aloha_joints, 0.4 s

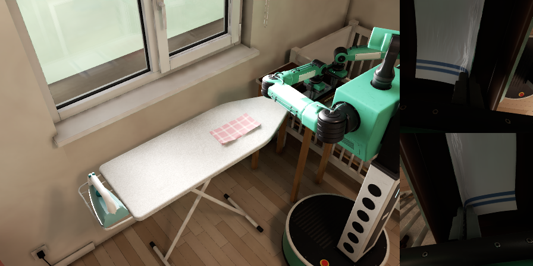R joints 70 71 -84 114 78 -81 -46, 492 -383 37, 0 -1 -100, 100 1 0, 3. L joints 82 -8 -98 81 83 -82 -1, 488 -189 36, 0 1 -100, -100 0 0, 3. Torso joints 618. Base. Camera -525 1293 1356, 60 -42 -68, -59 -81 -3
[1.426, -0.132, -1.705, 1.406, 1.445, -1.439, -0.011, 0.02, 1.225, 1.231, -1.466, 1.997, 1.365, -1.421, -0.803, 0.02, 0.618, 0.000, 0.000, 0.000]

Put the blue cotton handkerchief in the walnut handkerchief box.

[1.421, -0.134, -1.702, 1.402, 1.443, -1.442, -0.012, 0.30, 1.223, 1.233, -1.466, 1.996, 1.366, -1.418, -0.805, 0.31, 0.619, 0.000, 0.000, 0.000]
